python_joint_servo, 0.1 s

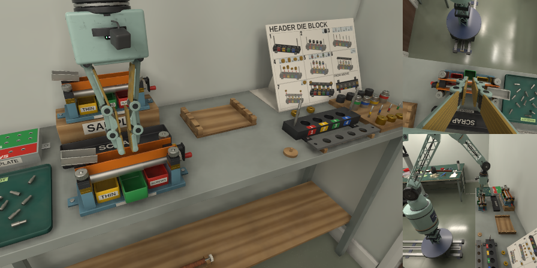R joints -12 37 105 3 48 11, 710 159 147, -16 0 -99, 1 100 0, 13. Torso joints 147. Base. Camera 235 219 472, 75 -36 -56, -42 -91 3
arm.servo_j([-0.214, 0.638, 1.830, 0.047, 0.833, 0.186])
arm.gripper.move(0.013)
torso.move(0.147)
base.move(0.000, 0.000, 0.000)

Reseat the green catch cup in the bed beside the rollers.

arm.servo_j([-0.233, 0.588, 1.966, 0.020, 0.650, 0.219])
